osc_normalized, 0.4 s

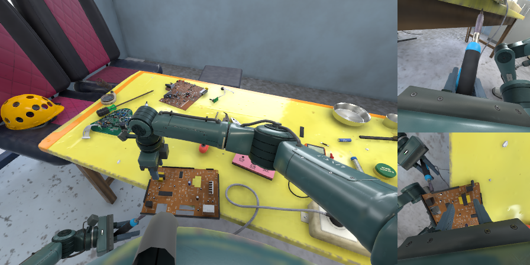R 459 63 664, 0 1 -100, 97 -23 -1, 44. L 359 173 466, 16 -93 -34, -99 -17 -1, 26. Base. Head -10 45. Camera 110 -14 1165, 70 -12 -71, -17 -99 0

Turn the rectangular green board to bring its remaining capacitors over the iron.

[0.005, -0.008, -0.064, -0.007, 0.001, 0.000, 0.19, 0.000, 0.000, 0.000, 0.000, 0.000, 0.000, 0.99, 0.000, 0.000, 0.000, 0.000, 0.000]
